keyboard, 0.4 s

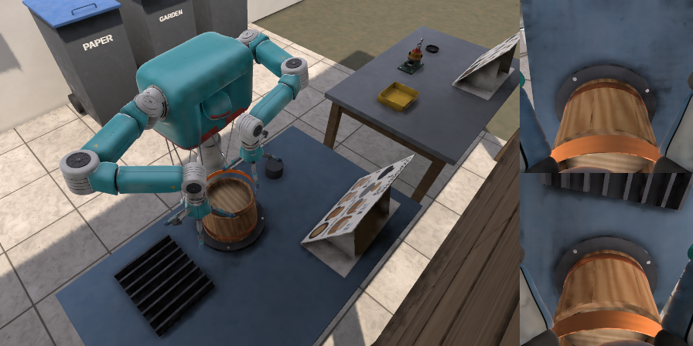R -185 894 549, -4 100 -5, -18 4 98, 126, tips 0 -105 99, 104 0 100, 0 104 100, -104 0 100. L -20 893 787, 3 100 4, 98 -4 18, 126, tips 0 105 99, 104 0 100, 0 -105 100, -105 0 99. Base. Camera 1067, 1 76 65, 100 -1 0

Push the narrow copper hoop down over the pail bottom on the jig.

R> a2 f7 s3 middle 0 0 -1 ring 0 0 -1 L> a1 f7 s2 middle 0 0 -1 ring 0 0 -1
